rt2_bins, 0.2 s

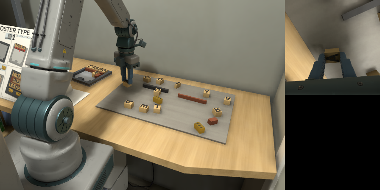R 521 -45 59, 0 0 -100, -47 -88 0, 29. Base. Camera -306 -354 503, 83 24 -51, 28 -96 2

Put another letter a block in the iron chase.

0 130 134 142 128 128 118 196 128 128 128
